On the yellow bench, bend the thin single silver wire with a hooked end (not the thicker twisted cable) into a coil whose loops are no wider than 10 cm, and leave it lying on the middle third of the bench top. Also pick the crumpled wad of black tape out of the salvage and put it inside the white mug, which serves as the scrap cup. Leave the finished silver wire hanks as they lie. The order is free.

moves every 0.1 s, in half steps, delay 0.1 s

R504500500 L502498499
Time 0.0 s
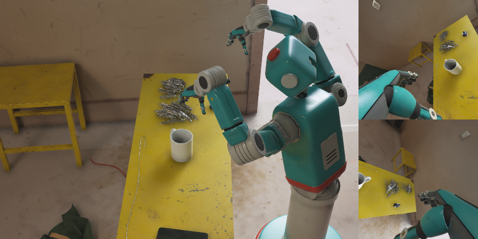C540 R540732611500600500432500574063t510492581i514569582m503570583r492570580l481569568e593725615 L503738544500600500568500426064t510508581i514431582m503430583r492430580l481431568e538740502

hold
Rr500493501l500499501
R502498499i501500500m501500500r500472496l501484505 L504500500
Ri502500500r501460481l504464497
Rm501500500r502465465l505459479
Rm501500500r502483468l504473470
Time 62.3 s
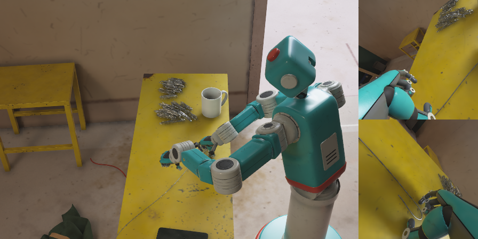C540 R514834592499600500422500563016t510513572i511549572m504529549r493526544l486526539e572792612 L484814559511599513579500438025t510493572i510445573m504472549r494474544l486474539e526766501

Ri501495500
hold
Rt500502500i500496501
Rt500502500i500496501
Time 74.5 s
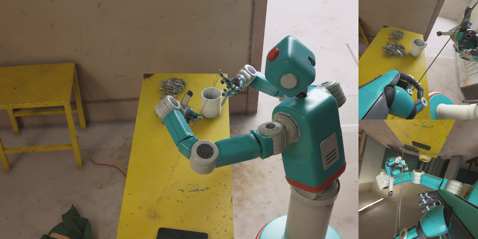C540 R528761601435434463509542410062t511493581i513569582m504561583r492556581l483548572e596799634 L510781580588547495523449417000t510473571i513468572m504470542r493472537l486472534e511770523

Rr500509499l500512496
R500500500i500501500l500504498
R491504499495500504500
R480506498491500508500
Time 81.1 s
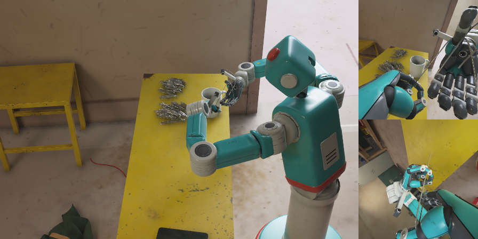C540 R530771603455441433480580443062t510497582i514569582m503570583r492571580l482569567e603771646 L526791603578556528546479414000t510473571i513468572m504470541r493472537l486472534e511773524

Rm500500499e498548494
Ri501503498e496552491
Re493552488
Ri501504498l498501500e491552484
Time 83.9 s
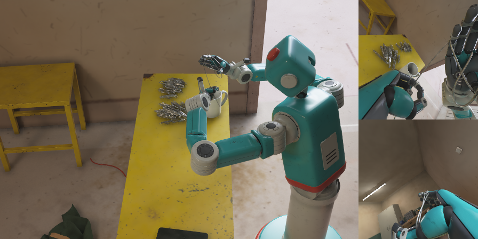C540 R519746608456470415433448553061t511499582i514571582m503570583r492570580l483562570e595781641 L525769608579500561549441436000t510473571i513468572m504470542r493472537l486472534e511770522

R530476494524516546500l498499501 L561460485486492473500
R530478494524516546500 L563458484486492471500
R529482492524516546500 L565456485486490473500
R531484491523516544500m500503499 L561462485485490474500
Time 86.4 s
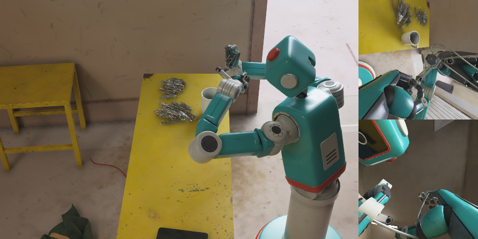C540 R532740604456470416537408513062t511499582i514571581m503570582r492570580l483561570e589780639 L546753604560481578516408465000t510473571i513468572m504470542r493472537l486472534e512760524

R504502498534522564500t499497499i502502499l498500500e470448485 L490478513507504510500
R502500499528518556500 L495476513507504510500
R502498499523514544500m500501500l498499500 L498474512506502508500
R504500498515510531500 L501476508
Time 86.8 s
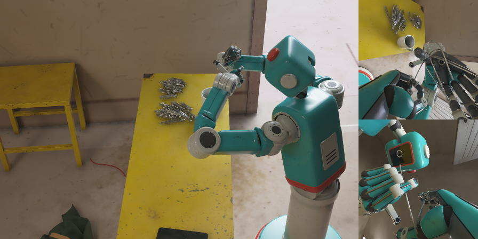C540 R532741604456470415572432487061t510499582i514571582m503570583r492570580l483561570e583771636 L543749607563482575521410461000t510473571i513468572m504470542r493472537l486472534e511759527

R506500498509506516500 L504482505499500498500
Rm500500499l498500501 L505490502496498495500
hold
Rl498499501
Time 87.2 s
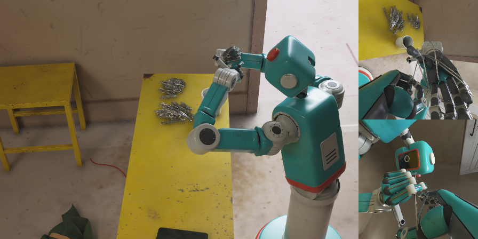C540 R532741604456470415578441480061t510499582i514571582m503570583r492570580l483561570e582769634 L543746608562482576521410462000t510473571i513468572m504470541r493472537l486472534e511757529

Rt500497499 L502498499
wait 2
Ri502503498m500503500l498499500
Ri502503498
R506500498r500501500
hold
R506500500
Ri502503498
Ri502503498
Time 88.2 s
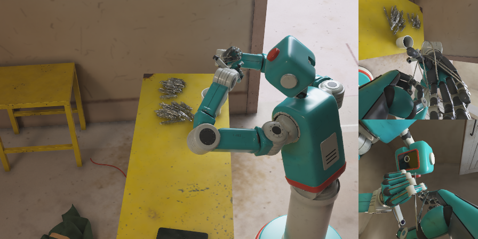C540 R532741604456470415578441481061t510499582i514570582m503570583r492571580l483560570e582769634 L543746607562482576520410462000t510473571i513468572m504470541r493472537l486472534e511757529

hold
Rt501496499
Ri502504498m500501499l498499500
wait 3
Ri502504498r499500500
hold
Ri502504498l498499501
Rm500503500
Ri502504498r500500499
Rm500503499r500500499
Ri502505498
Rl498499500
hold
Ri502503498
Rr500502500l498500500
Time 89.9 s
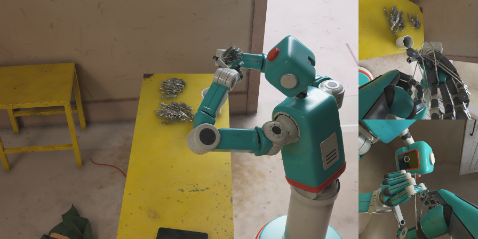C540 R532741604456470415578441481062t511500582i514572581m503570582r492569580l483559570e582769634 L543746607562482576520410462000t510473571i513468572m504470541r493472537l486472534e511757529

Ri502502499m500501500
Ri502501499
Ri502501499
hold
Rl498500500
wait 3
Ri502501499
Ri502501499
hold
Rt501497499
Rt502497499
hold
Rt502497500i501502499m500501499
Rl498500500
Rr501500500
Rt502497499r500499500
Rm499503499r500499500
Rr500501500 L504498500
Rr500501500 L506494500
Ri502503498 L511488500
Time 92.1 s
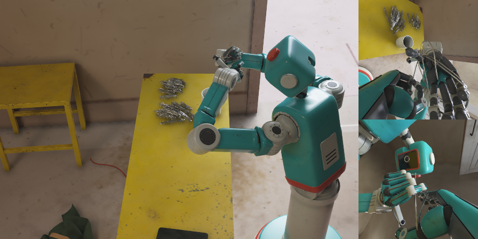C540 R532741604456470415578440481061t512499582i514570582m503569582r492570580l483558571e582769634 L543746608562482576521410462000t510473571i513468572m504470541r493472537l486472534e511757529

L513482501
Rm500503499 L515480500
Rt500496499 L515478500
Ri502502499l497500501 L515480500
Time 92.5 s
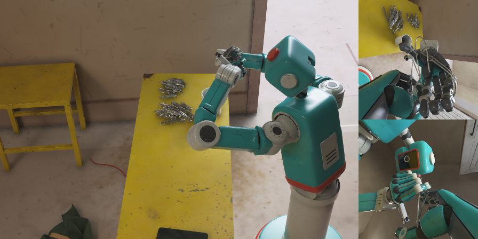C540 R532741604456470415578440480061t513499582i514571581m503569582r492570580l483558571e582769634 L545742608562482576521410462000t510473571i513468572m504470541r493472537l486472534e511756530

L513482501
Rm500503500 L513484499
Rr500501499l498499500 L513484499
L516484497
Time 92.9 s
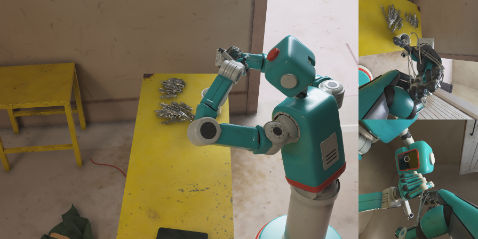C540 R532741604456470415578440481061t513499582i514571582m503570583r492570581l483559571e582769634 L547739608562482576520410462000t510473571i513468572m504470541r493472537l486472534e511753532

Rm500503499l498500500 L519486494
L522490491
L520494481
Rm499502499 L518498471e503500477
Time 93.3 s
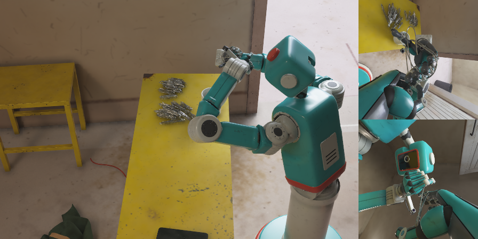C540 R532741604456470415578440481062t513499582i514571582m503571583r492570580l483559571e582769634 L551737606562482576521410462000t510473571i513468572m504470541r493472537l486472534e512751533

Rl498500500 L508498462e505506465
Rm499501499r500502500e497496497 L497500456
L486498452
Ri501502498 L480496452
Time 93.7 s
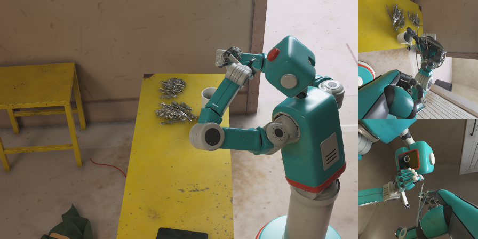C540 R532741604456470415578440481061t513499582i514571582m503570583r492570580l483559571e582769634 L551736598562482576521410462000t510473571i513468572m504470541r493472537l486472534e513752526

Rt500496499l498501500 L481496460t503492496i502508495m500500499
L482496468t502497499i500503498
Rm500502500 L490496482t502498499i501502499m500500501r500500501l500500501
Lm500501503r500500502l500501502
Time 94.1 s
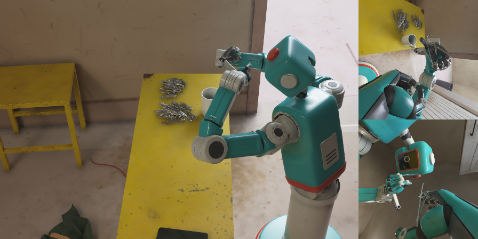C540 R532741604456470415578440480061t512499582i514571582m503570582r492571580l483559571e582768634 L547736590562482576521410462000t510473572i513468572m504470541r493472537l486472534e515757518

hold
Lm500500502r500501502
Rr499500499 Lm500500501
Lm500500501l501500501
Rl499501499 Li499501498
hold
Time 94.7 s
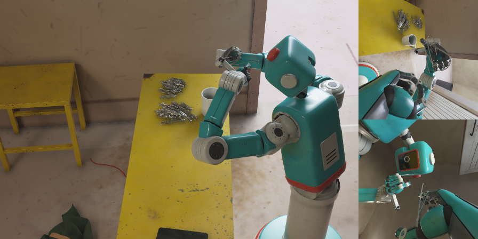C540 R532741604456470415578440481061t512499581i514571582m503570583r492570580l483559571e582768634 L547736590562482576521410462000t510474572i514468573m504471544r493473540l486473536e515757518

Rr500501500
hold
Rl498502500 Lt501498499
hold
Rm499501499l498501500
Rr499501500
hold
hold
Ri501502499
hold
Rm500502500l498500500
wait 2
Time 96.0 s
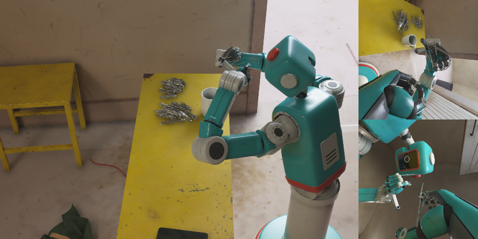C540 R532741604456470415578440481061t512499581i514570582m502570583r492569580l483558570e582768634 L547736590562482576521410462000t510474571i513467572m504471545r493473540l486473536e515757518

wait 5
Rr500499500
Rl498500500
Rm500501499
Rr500501500
hold
hold
Rl498500501
hold
hold
hold
Rr500501499l498499500
hold
Rm500503499
Ri502502499l498500500
hold
Rm501503500
hold
Rm500503500
hold
hold
Ri501502498 Li501503499
Rm500501499r500502500
Ri501503498
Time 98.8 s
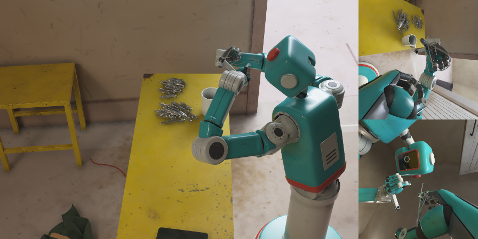C540 R532741604456470415578441481062t512499581i514570582m503571583r492570580l483559571e582768634 L547736590562482576521410462000t510474571i514467572m504471545r493473540l486473536e515757518

Ri501503498m500501499
hold
hold
Ri501503498
Rr499500500l498501500
hold
Ri501503498r499499500
Ri501503498
Ri501503498
Ri501503498
Rr500500499
hold
Rm499502499r500501499
hold
Ri501503498
Ri501503498r500502500
Ri501503498
Ri501503498m500503499r500502500
Ri501503498r500502500
Ri501503498
hold
Ri501503498
hold
Rr500499500
Ri501503498
Lt501497499
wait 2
Ri501503498
Rl499501500
Ri501503498
Rm500504500
hold
Ri501503498r499500499
Rm500502499 Lt501498499
Rm500501499
Rl498501499
Rm500501499
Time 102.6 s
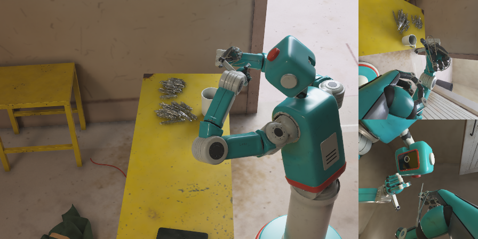C540 R532741604456470415578441481062t512499581i514571581m503571583r492569580l484560570e582768634 L547736590562482576521410462000t510473572i515468572m504471545r493473540l486473536e515757518

hold
Rr500502500
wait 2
Rm499501499l498501500
Rl498500500
Rm499501500
Rm500501500 L489500494503500507500
Ri502502498l498500501 L467502488507498521500
Rt501496499 L441504484511496537500
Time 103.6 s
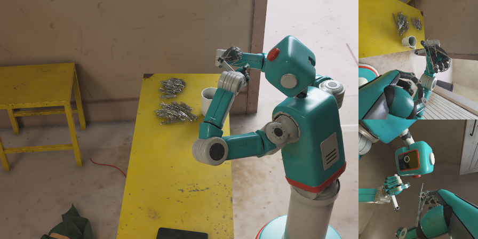C540 R532741604456470415578441481061t512499582i514571581m502570583r492571580l483559570e582768634 L545736589563483576524411461000t510473572i515468572m504471545r493473540l486473536e515757517

Ri502502499r500500501 L422506481515494550500
Rl498499500 L405514480511492563500
L389524480508492575500
Ri501503498 L383536480499492581500
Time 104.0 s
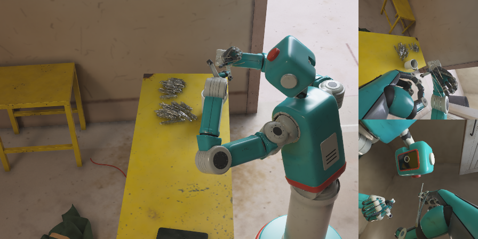C540 R532741604456470415578440480061t513499581i514570582m503569583r492571581l484559571e582768634 L523740585562506578562435456000t510473572i515468572m504471545r493473540l486473536e518763511

Rm500503499r500499499 L384544482489492581500
Ri501503498 L392552481480494576500
Ri501503498 L397558478471496571500
Ri501503498r500501500 L405562471465500565500
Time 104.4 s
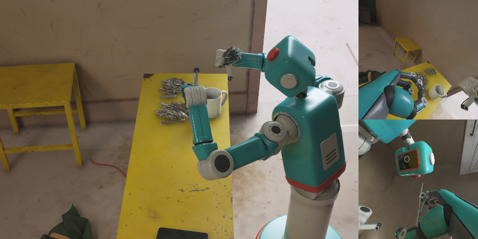C540 R532741604456470415578440480061t512499581i514570582m503569583r492569580l484559570e582768634 L502750581548540578587468463000t510473572i515468572m504471545r493473540l486473536e519764509

Ri501503498 L411564464458502561500
Ri501503498r500502500 L419566456454504554500
L425566447449506550500
L435566439444508543500
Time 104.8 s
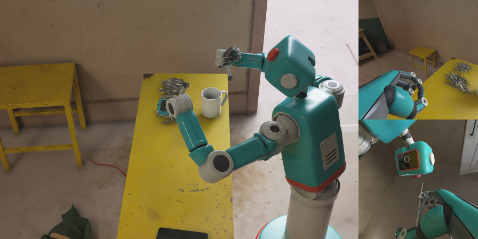C540 R532741604456470415578440480061t512499581i514570582m503569583r492570581l483559570e582768634 L483764572525577558594495467000t510473572i515468572m504471545r493473540l486473536e519765509

L442564429442512538500
Ri501504498m499503500 L451558430443512529500
Rr500500499 L460548432448512522500
L471538443459510515500
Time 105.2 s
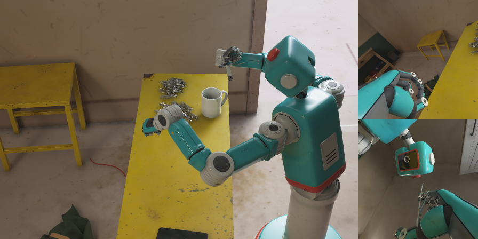C540 R532741604456470415578440480062t512499581i514571582m502570583r492571580l483559570e582768634 L470778557507597521591503459000t510473572i515468572m504471545r493473540l486473536e520766508

L480530452466508512500
L489518468477506508500
Rm500501499 L496506484
hold
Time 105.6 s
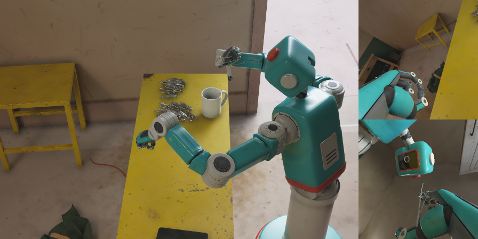C540 R532741604456470415578441480062t512499581i514571581m502571583r492569580l483559570e582768634 L466784547501600500589499454000t510473572i515468572m504471545r493473540l486473536e520767507

Rr500502500
Rm500501499l498499501
Ri501503498
R503498497
R498496494497502497500
R490494491496506491500t499496499
R477490486493510483500l498499500
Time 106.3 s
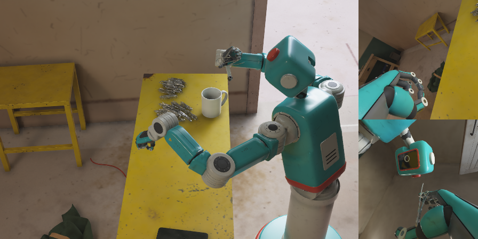C540 R531741603456470416577440481061t513499581i514571582m502569583r492571580l483559571e582768634 L466784547501600500589500454000t510473572i515468572m504471545r493473540l486473536e520767507

R465488480490512476500
R455490476489516470500l498500500
R444492471488520462500m501503499
R437498468489522455500
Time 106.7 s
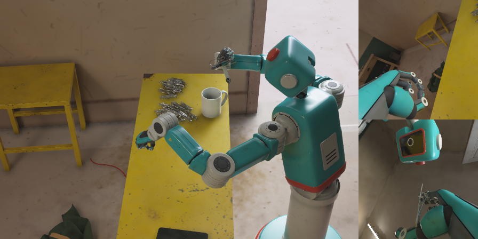C540 R523739600444473422565427479061t512499581i514571582m502569583r492571580l483559571e581768633 L466784547501600500589500454000t510473572i515468572m504471545r493473540l486473536e520767507

R431506466488524446500i502503498r500500499
R428518463490526439500
R429534461493526433500m500503500
R435550458498526429500i501503498r500501500
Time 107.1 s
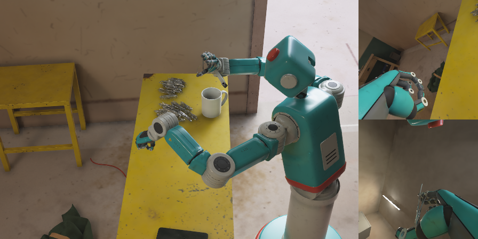C540 R508741593425493434529407477061t512499581i514571582m503570582r492570580l483560570e578768630 L466784547501600500589500454000t510473572i515468572m504471545r493473540l486473536e520767507

R445566456500526424500
R457582455506526422500
R472594455510524420500i501503498
R491600458515522422500i501503498
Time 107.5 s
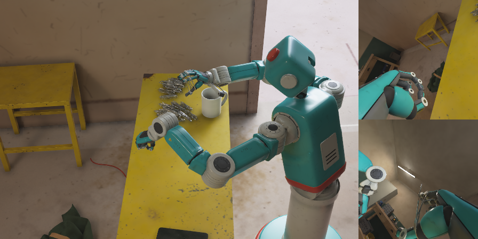C540 R495755585422535449473407476062t512499581i514571582m503571583r492570580l483559571e575767627 L466784547501600500589500454000t510473572i515468572m504471545r493473540l486473536e520767507

R509602464519520422500i501503498m500501499e484492478
R526600469525520426500r499501500e488494481
R541594474527516430500e488492481
R549584483528514438500i501504498e489496483
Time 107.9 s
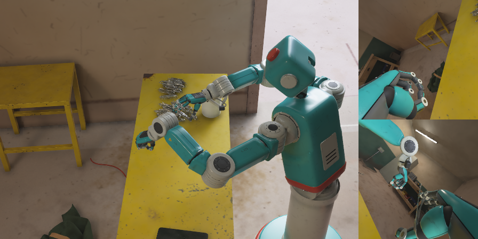C540 R496778577448578466425439474061t512499581i514570582m503570583r492570580l483559571e572767623 L466784547501600500589500454000t510473572i515468572m504471545r493473540l486473536e520767507

R554570490529512444500e491496484
R554558494527510452500e491496484
R549544499524506459500e492500486
R542532502521504467500e493500488
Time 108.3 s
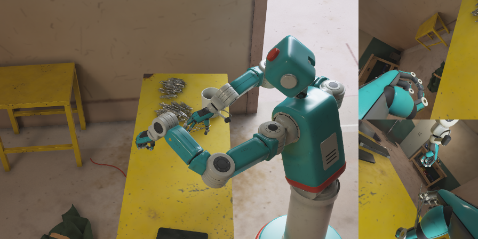C540 R507794575482598488406479473061t512499581i514571582m503570583r492571580l483559571e571765620 L466784547501600500589500454000t510473572i515468572m504471545r493473540l486473536e520767507

R533522501517504478500e493502490
R522512501510502487500
hold
hold
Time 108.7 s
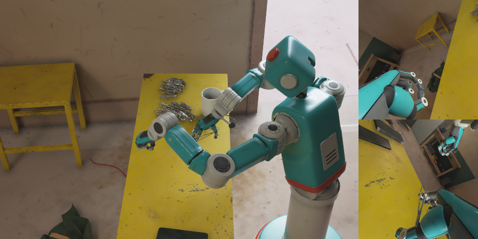C540 R514799576500600500403499474061t512499581i514571582m503570583r492571580l483559571e570765619 L466784547501600500589499454000t510473572i515468572m504471545r493473540l486473536e520767507

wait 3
Rr500500499
R501498502l498501500
hold
hold
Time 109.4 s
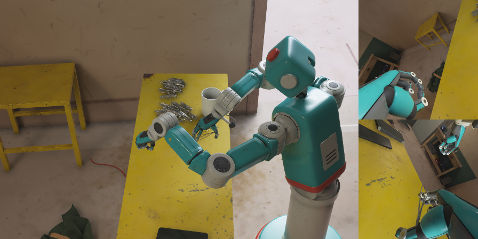C540 R514799576500600500403500474061t512499581i514571581m503570583r492569580l483560570e570765619 L466784547501600500589500454000t510473572i515468572m504471545r493473540l486473536e520767507

Rr500501500
Ri502503498
Ri502502498
Rr500501500
hold
hold
Ri501502498
hold
hold
hold
Rr499501500
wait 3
Rm500501499
Ri501503498
Ri501503498
Ri501503498m500502500
Rr500499500
Rm500503500
Ri501503498
Ri501503498
Ri501503498
Ri501503498
Ri501503498r499501500
Ri501503498l499501500
Ri501503498m499501499
Ri501503498r500501499
Ri501503498
hold
Rl499500499
hold
Rr500501500l499501499
hold
Rt501496499
Rl498501500
hold
Rm500501500l498500500
hold
Rl498500501
Ri501502498l498500501
hold
hold
Ri501503498
Ri501503498m500502499l498499500
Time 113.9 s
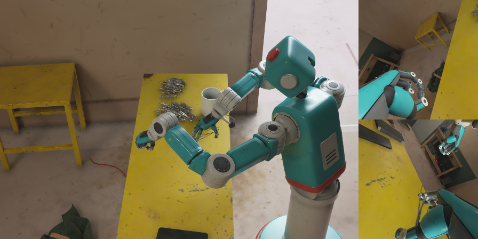C540 R514799576500600500403500474062t512498581i514571582m502570583r492570580l484559570e570765619 L466784547501600500589500454000t510473572i515468572m504471545r493473540l486473536e520767507

Ri501503498
hold
Rl498500500
Ri501504498m500503499
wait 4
Rm501503499
R504500498
R498512490499500503500
R491532478499496507500
R483554464497492514500
R476572454494490518500i502503498m500503500e484566463
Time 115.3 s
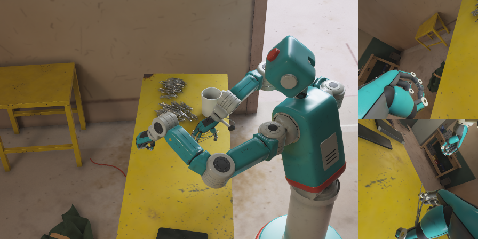C540 R513802574498600499404498473062t512499581i514571582m503570582r492570580l484559570e569767617 L466784547501600500589500454000t510473572i515468572m504471545r493473540l486473536e520767507

R477582456494492518500e494590461
R481588465495494515500l498499501e502592458
R489582479498496510500i501503498e508576462
R498568490i501503498m500501499e510554472
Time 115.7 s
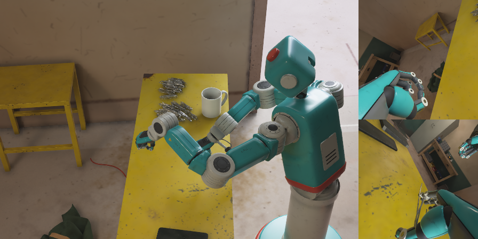C540 R507819566487599495406486468062t512499581i514571582m503571583r492570580l484560570e568783610 L466784547501600500589500454000t510473572i515468572m504471545r493473540l486473536e520767507

R503542497
hold
R503502501i501504498l498499500
hold
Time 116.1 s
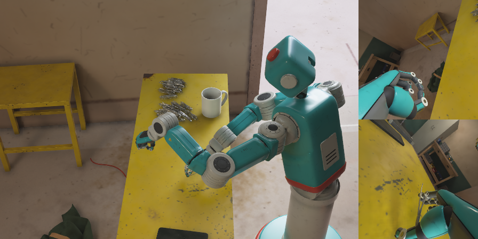C540 R506829564485599495407484467062t513498581i514571582m503570583r492570580l484560571e569790606 L466784547501600500589500454000t510473572i515468572m504471545r493473540l486473536e520767507

Rl498500500
Rt499499501i501502499m500500499r500499500l498501500
Rt498514502i500488501m500488500r500488500l496489502
Rt498513501l498490502
Rt498511500i500488501m500488500r500489500
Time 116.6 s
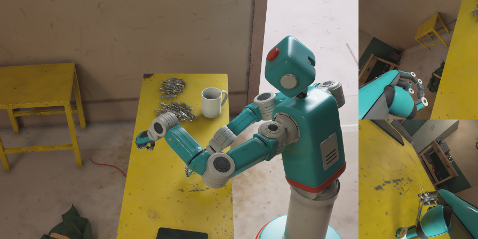C540 R506829564485599495407484467051t512503583i513565583m502564583r492563581l482556572e569790606 L466784547501600500589500454000t510473572i515468572m504471545r493473540l486473536e520767507

Rt498505499i501490500m500488500r500489500l499500500
Rt498507499i501489500m500488500r500488500
Rt499504500i501490500m500495500r500493500 Li499502499
Rt500504500m500495500r500495500
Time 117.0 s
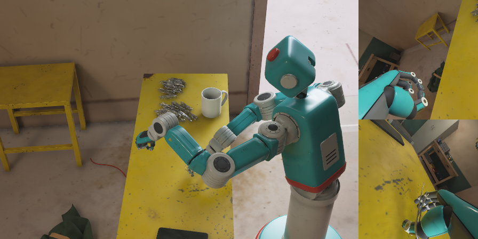C540 R506829564485599495407484467027t510512582i513551583m502549583r492550581l483553572e569790607 L466784547501600500589500454000t510473572i515468572m504471545r493473540l486473536e520767507

Rm500499500r500494500l499499500
Rt500508498i500495499m500496499r500493500 Li500502498
Rt501510498i500494499m500496499r500494500
Rr500496500l499499500
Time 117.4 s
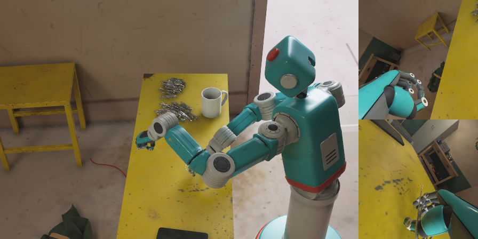C540 R506829564485599495407484467019t510517582i513546583m502546582r492543581l483552572e569790607 L466784547501600500589500454000t510473572i514468572m504471545r493473540l486473536e520767507

Rt500506499i501496499m500497500
Rt500502500r500497500
Rt499500500
Rt500498500i500499500
Rt500498500i500500501
Rt499494501i500505501m500504501r499505500l498502501
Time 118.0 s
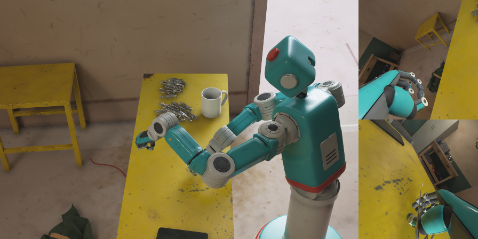C540 R506829564485599495407484467010t511521581i513541582m502542582r492538581l483551572e569790607 L466784547501600500589500454000t510473572i514468572m504471545r493473540l486473536e520767507

Rt499487502i500512501m500511501r499514500l499504501
Rt499484501i501515500m500515500r499517500l499508500
Rt500485500i501513500
Rt500489499i501510499r501506500
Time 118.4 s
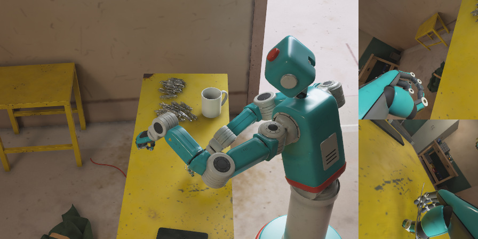C540 R506829564485599495407484467033t510510582i513553583m502554583r491552581l483558572e569790607 L466784547501600500589500454000t510473572i514468572m504471545r493473540l486473536e520767507

Rt499491499i501508499r500505499l499501500
Rt499492499i501507499m500502500
Rl498501500
Rr500501500
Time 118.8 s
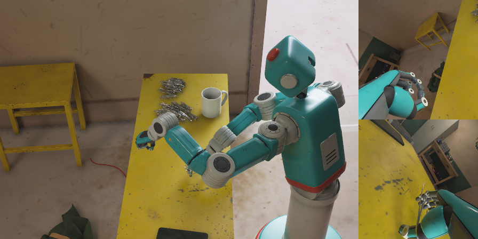C540 R506829564485599495407484467045t510503582i514560583m502558583r492558580l483560572e569790607 L466784547501600500589500454000t510473572i514468572m504471545r493473540l486473536e520767507

Rl498500500
Rt500503500i500498500m500499500r500495500l499494501
Rt500509500i500494500m500497500
Rt500509500
Rt500508500i500494500m500496500r500496500l499497500 Lt501499500i499500501m500500501
Rt500508499i500494500m500495500r500495500l499495500 Lt501505505i498493507m499500509r500501503
